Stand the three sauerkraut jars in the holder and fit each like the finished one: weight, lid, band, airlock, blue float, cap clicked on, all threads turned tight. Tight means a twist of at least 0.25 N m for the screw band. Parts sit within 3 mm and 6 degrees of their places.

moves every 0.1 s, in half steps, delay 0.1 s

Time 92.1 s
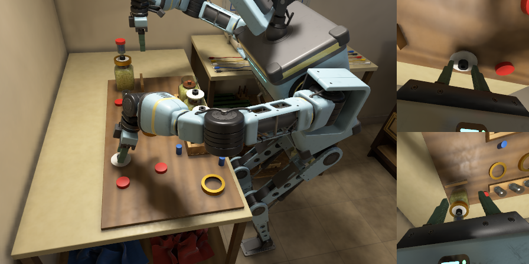C540 R448634538500600500522500402070e501602590 L444682424467594492521500402042e522615382

hold
L500500500500500500474
hold
hold
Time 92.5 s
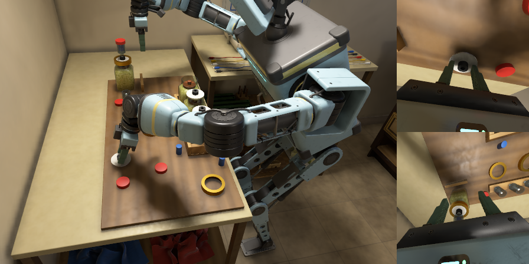C540 R448634538500600500522500402070e501602590 L444682424467594492521500402025e522615382

hold
hold
L500500500502500501492
hold
L500500500500500500500
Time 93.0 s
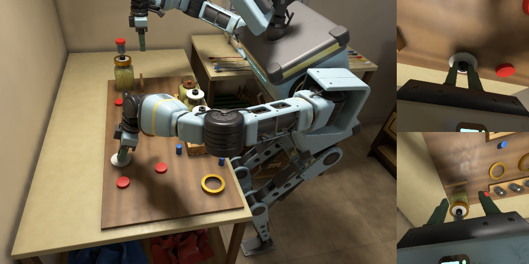C540 R448634538500600500522500402070e501602590 L444682424466594493521500402023e522615381

hold
L500498500
L500484500500502500500
L503466505500506500500
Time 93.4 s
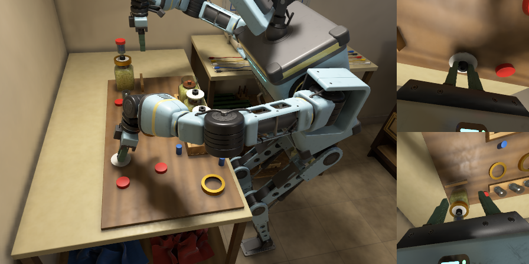C540 R448634538500600500522500402070e501602590 L444682424467594493521500402023e522614381

L517454526500514500500
L534452549500522500500e506462496
L546452565500526500500e504462499
L551452576500528500500
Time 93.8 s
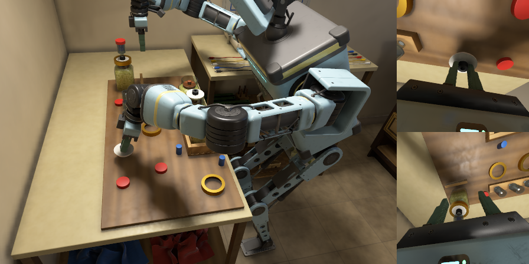C540 R448634538500600500522500402070e501602590 L449672432465594497509500400023e523607380

L552456578501528498500
L554456579501528498500
L556456581500530500500
L556456581500530500500
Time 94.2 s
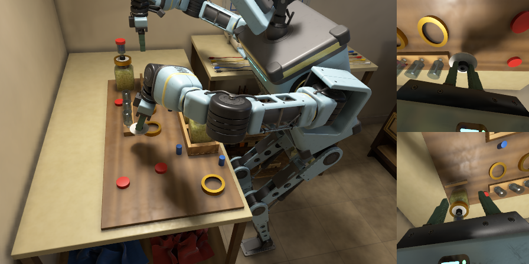C540 R448634538500600500522500402070e501602590 L461662449466594505487500401023e523601383

L554458579501530498500
L554458581500530500500
L554458581500528500500
L554456579500528500500
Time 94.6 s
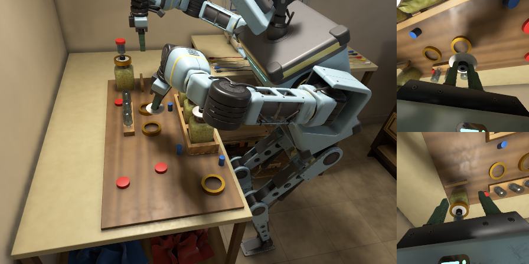C540 R448634538500600500522500402070e501602590 L473652467468594512464500407023e521596390

L556456579501530498500e495468542
L556458579501530498500e495468549
L556458581500528500500e493474553
L556458579500528500500
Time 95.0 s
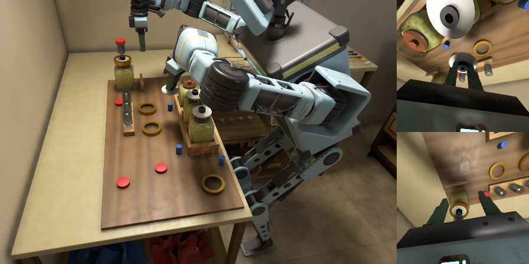C540 R448634538500600500522500402070e501602590 L487641487472594520442500418023e520590400

L553464576500528500500
L549470571500526500500
L538484557500520500500
L527498538500512500500
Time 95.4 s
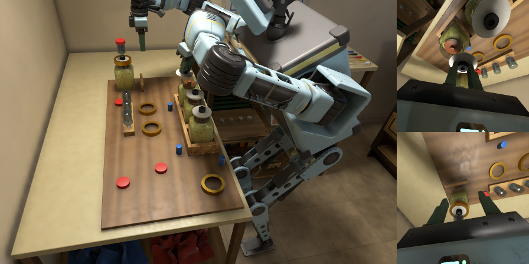C540 R448634538500600500522500402070e501602590 L498635502476594524428499431023e519587411

L515514520
L504522506
L500520500
L498512499
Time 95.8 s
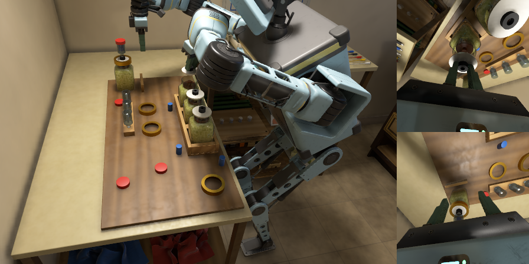C540 R448634538500600500522500402070e501602590 L500638504477594525426500432023e518588413

hold
hold
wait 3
L501506498
L503512499
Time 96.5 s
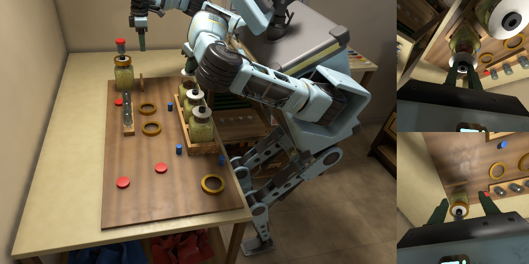C540 R448634538500600500522500402070e501602590 L500639504477594525427500432023e518589413

L502516501
L499518502
L500520500
L500520500
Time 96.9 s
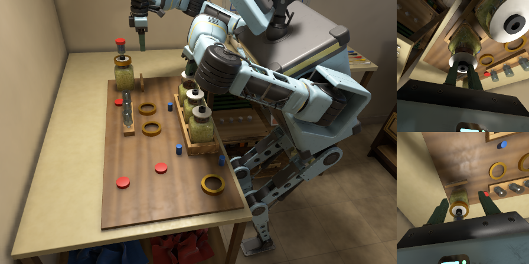C540 R448634538500600500522500402070e501602590 L500643504477594525427500432023e517591413

L500516500
L500510500
hold
hold
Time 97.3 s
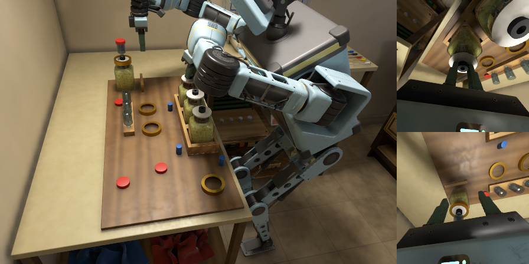C540 R448634538500600500522500402070e501602590 L500646504477594525427500432023e517592413

L500500500
hold
hold
L500504500
L498506499500502500513
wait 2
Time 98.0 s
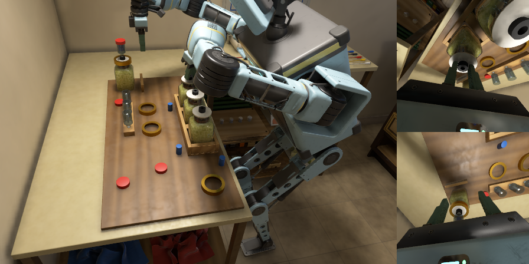C540 R448634538500600500522500402070e501602590 L500647504477594525426500433036e516592413

hold
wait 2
L502478501500498500500
L499456497501498498509
L482452479497496497500
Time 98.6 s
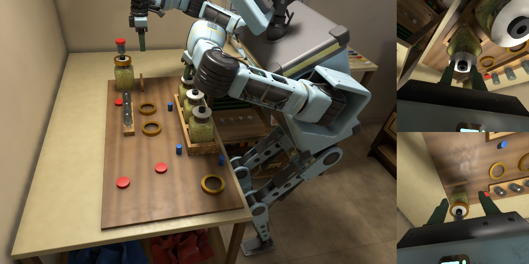C540 R448634538500600500522500402070e501602590 L500643504477594525426500432036e517590413

L461466458495494496517
L444494440496494494500e504504463
L433520428496494494512e502516456
L430534425496492494500
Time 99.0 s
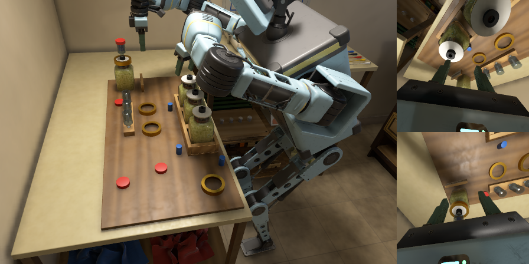C540 R448634538500600500522500402070e501602590 L488640492480596520430500429069e518591405

L433540428495492496512
L435548428495492496500
L438556431496494494511
L444568440496494494500
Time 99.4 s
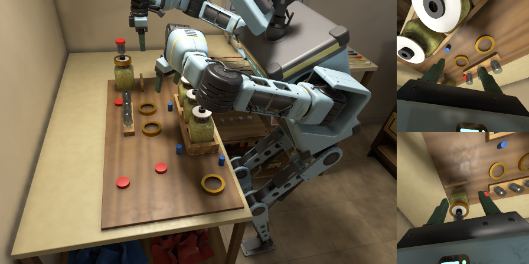C540 R448634538500600500522500402070e501602590 L475649478482597517433500425088e518599398

L452576448495492496500
L466584462495492496500
L477586474495494496500
L488572486497496497500e493530508
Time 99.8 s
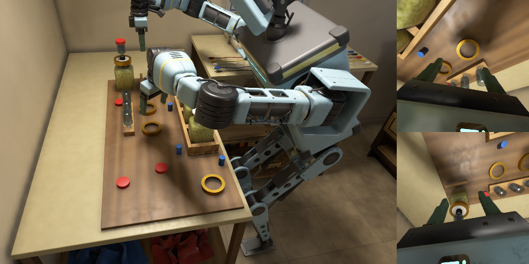C540 R448634538500600500522500402070e501602590 L465669467485598512438500422092e516609396

L496552494
L498532499500498500500
R500500500 L500518500
L500506500
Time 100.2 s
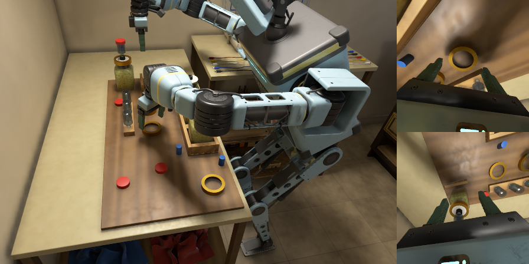C540 R448634538500600500522500402070e501602590 L465677466486598511439500421092e516612397

hold
hold
L500500500
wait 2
L500518500
L502536501
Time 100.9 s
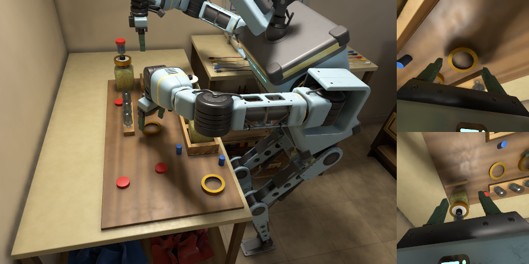C540 R448634538500600500522500402070e501602590 L465677466486598511439500421092e516613397

L501538503
L499528502
L500516500
hold
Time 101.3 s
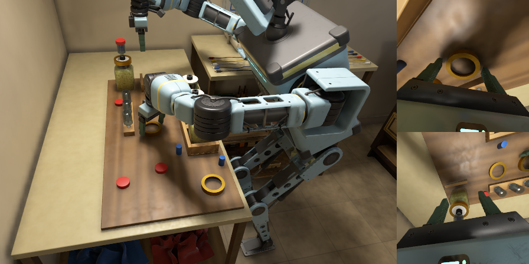C540 R448634538500600500522500402070e501603590 L465685467486598511439500421092e516617397

hold
L500500500498500499469
hold
L500500500500500500500
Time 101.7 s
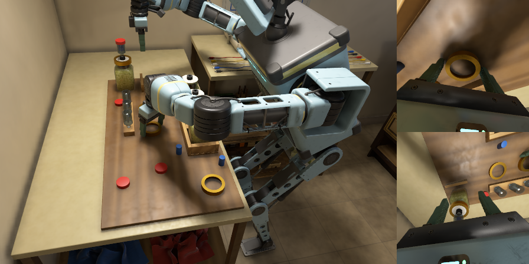C540 R448634538500600500522500402070e501603590 L465685467486599510439500421074e515617398

hold
hold
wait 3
L500482500
L500462500
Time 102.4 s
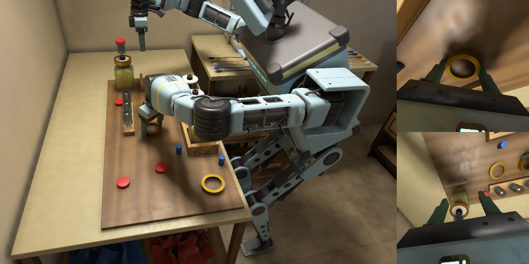C540 R448634538500600500522500402070e501603590 L465683467486598511439500421074e516616398

L500438500
L500418500
L506404502
L513400504
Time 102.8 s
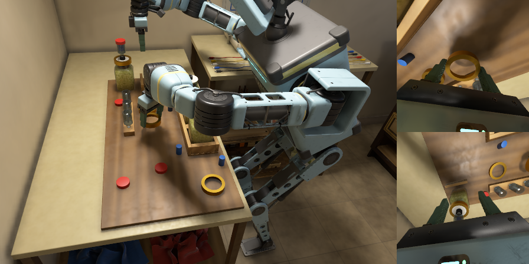C540 R448634538500600500522500402070e501603590 L465669467486598511439500421074e516607397

L531404508e513440494
L550414514
L568428518
L580438520
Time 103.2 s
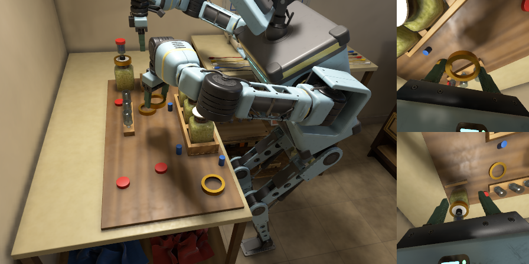C540 R448634538500600500522500402070e501602590 L476647469486598510439500421074e519595395

L587448522
L591458525
L589466525
L582472520e512468502
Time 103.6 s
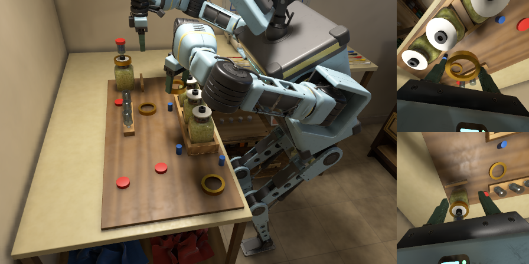C540 R448634538500600500522500402070e501602590 L495637474486598510439499421074e522588394

L564486517e510474503
L544502512
L523516507
L508522502
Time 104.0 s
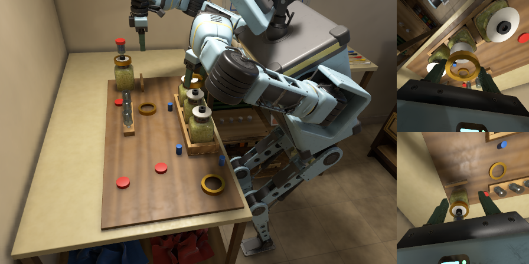C540 R448634538500600500522500402070e501602590 L506636477486598510439500421074e523585394

L500520500
L498512499
L500506500
hold
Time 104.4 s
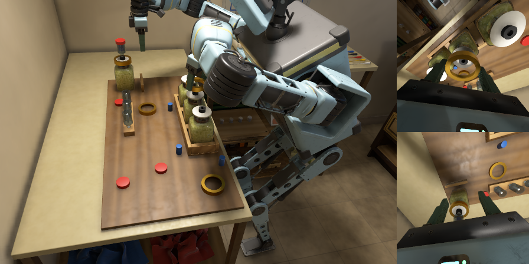C540 R448634538500600500522500402070e501602590 L506640477486599510439500421074e523586394

hold
hold
hold
L498510499
L498520499
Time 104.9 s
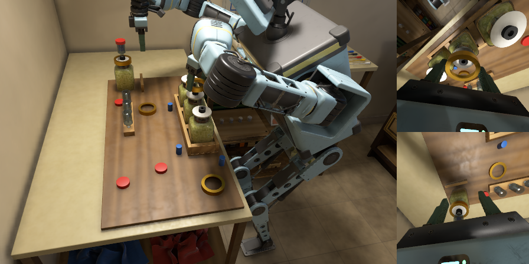C540 R448634538500600500522500402070e501602590 L506641477486599510439500421074e523587394

L498528499
L498530499
L500528500
L500522500
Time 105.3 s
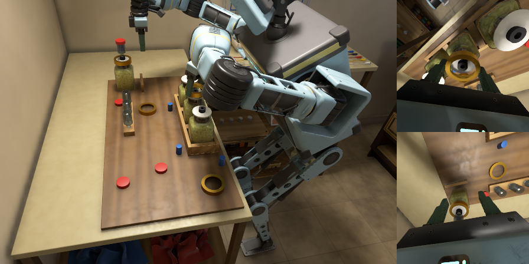C540 R448634538500600500522500402070e501602590 L506647477486599510439500421074e521590394

L500516500
L500510500
L500512500
hold
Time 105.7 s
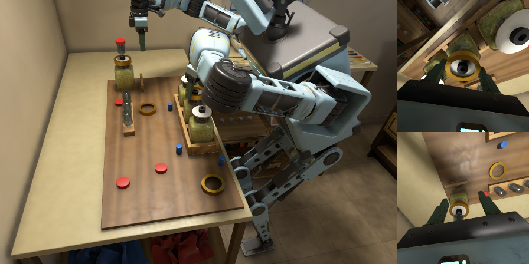C540 R448634538500600500522500402070e501602590 L506648477487598511439501421074e521591394

hold
L500498500
L500486500
L500486500
L500494500
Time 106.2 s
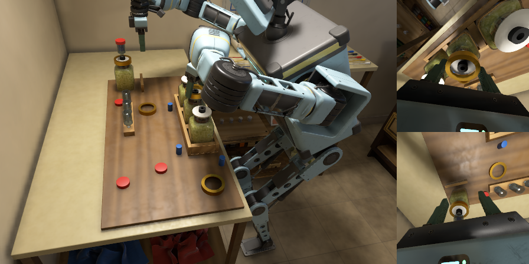C540 R448634538500600500522500402070e501602590 L506646477486599510439500421074e521590394

L500498500
hold
hold
L502508501e502494501
L502518501
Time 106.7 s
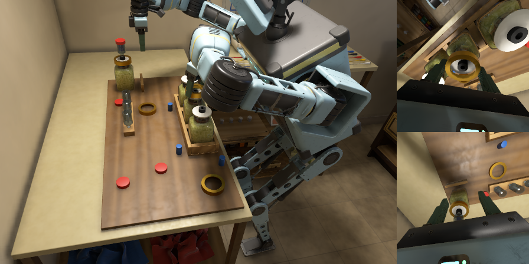C540 R448634538500600500522500402070e501602590 L506647477486599510439500421074e521590394

L502516501
L500510500
L500506500
hold
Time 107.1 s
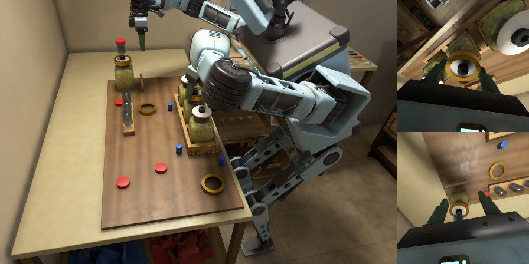C540 R448634538500600500522500402070e501602590 L506649477486598510439500421074e521590394

L500502500
hold
L500502500500500500513
hold
hold
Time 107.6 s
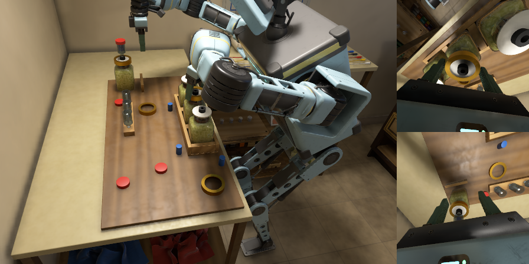C540 R448634538500600500522500402070e501602590 L506649477486598510439500421087e521590394

hold
L500500500501500498500
L500500500494500492500
L500500500488500486500
L500502500487500483500
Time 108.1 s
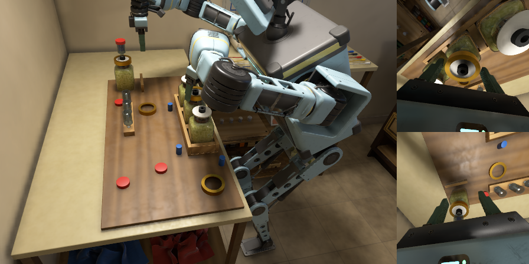C540 R448634538500600500522500402070e501602590 L506649477492599506439500421087e520591397

L500502500489496484500
L500502500493472489500
L500500500497444497500
L500500500500418500500e507478504
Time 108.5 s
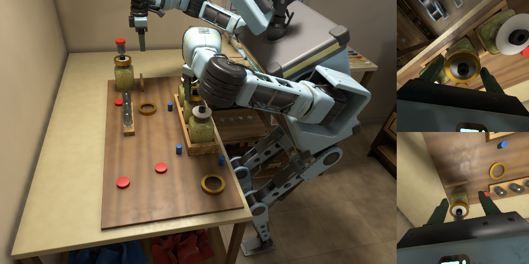C540 R448634538500600500522500402070e501602590 L506650477500600500457500410087e519590401

L500500500502402501500
L500500500502394501500
L500500500500392500500e511470506
L500498500500392500500
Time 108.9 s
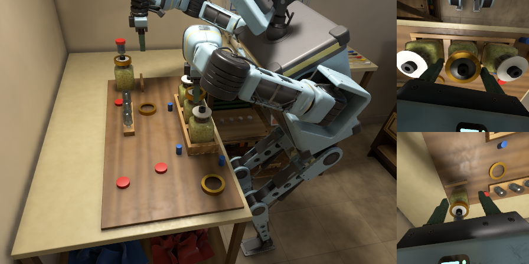C540 R448634538500600500522500402070e501602590 L506650477500600500534500406087e521584402

L500498500499392502500
L500500500501392503500e514468509
L500500500502392501500
L500500500502392501500
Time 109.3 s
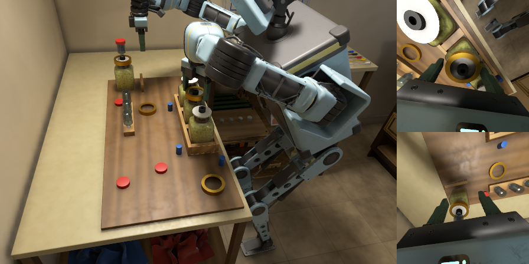C540 R448634538500600500522500402070e501602590 L506650477500600500588500452087e524577403

L500500500500396500500e517468514
L500500500500410500500e510482509
L500498500500430500500e500500500
L500500500500462500500
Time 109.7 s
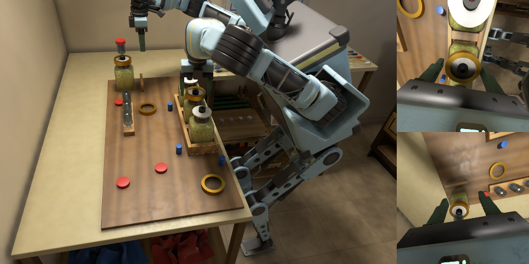C540 R448634538500600500522500402070e501602590 L506650477500600500597500522087e526574405

L498500499
hold
L500500500500500500474
hold
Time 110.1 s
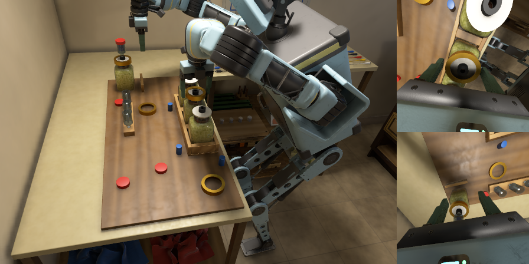C540 R448634538500600500522500402070e501602590 L506650477500600500594500533080e526574405

hold
hold
hold
hold
L500500500500526500500
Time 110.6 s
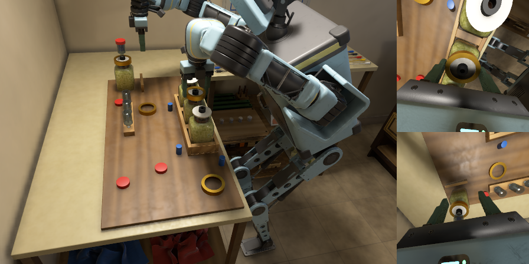C540 R448634538500600500522500402070e501602590 L506650477500600500594500533075e526574405

L501500498500554500500
L501500498500574500500
L500502500500588500500
L500502500498596499500e487526494
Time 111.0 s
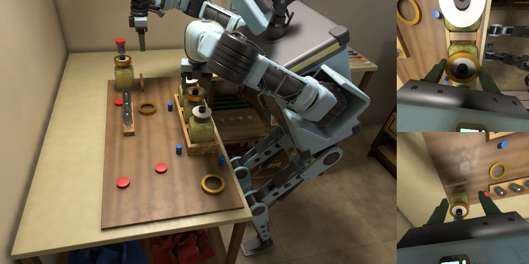C540 R448634538500600500522500402070e501602590 L506650477500600500596500471075e523579403

L500502500498600499500
L500502500498600499500
L498502499499598497500e491524495
L498502499499598497500
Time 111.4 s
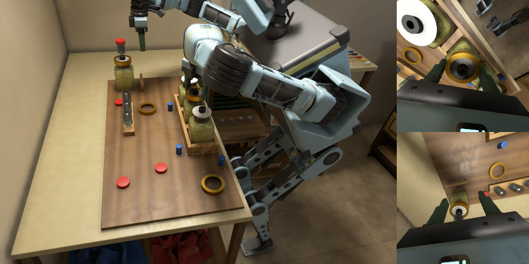C540 R448634538500600500522500402070e501602590 L506650477500600500550501413075e521585401

L500502500498598499500
L500502500498598499500
L500502500499598497500e492522498
L500502500498598499500
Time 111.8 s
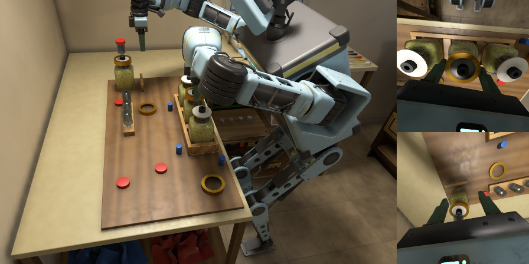C540 R448634538500600500522500402070e501602590 L506650477500600501478501403075e519591400

L500502500498600499500
L500502500498600499500e494520500
L500502500498596499500
L502502501497582501500
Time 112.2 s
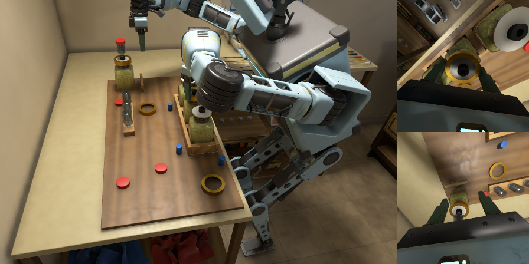C540 R448634538500600500522500402070e501602590 L506650477500600501418501443075e518596400

L501502503497562501500
L499502502497534501500
hold
L500502500497502501500
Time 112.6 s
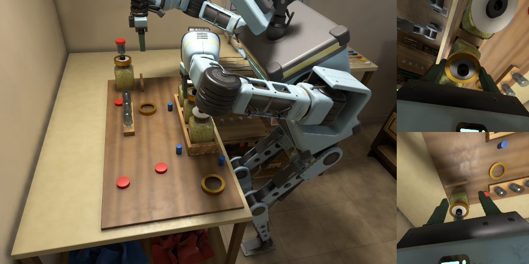C540 R448634538500600500522500402070e501602590 L506650477500600501408501462075e517598400

hold
hold
L499502502499500502512
hold
hold
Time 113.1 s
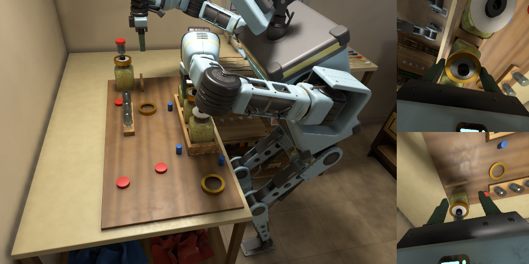C540 R448634538500600500522500402070e501602590 L506650477500600500407500462087e517598400

hold
L500500500500494500500
L500500500500472500500e503486503
L500500500500446500500
